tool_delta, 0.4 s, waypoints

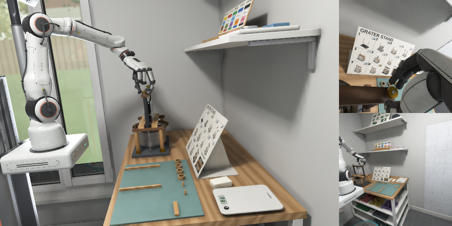R -154 168 1401, 0 100 0, 88 0 -48, 39, tips 21 37 177, 34 97 178, 9 96 178, -14 57 91, -30 56 83. Base. Camera 554, -2 21 98, 100 8 0

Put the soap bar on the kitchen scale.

R500500490500500500499t500500500i500500500m500501499r500500503l500500501 B500500500
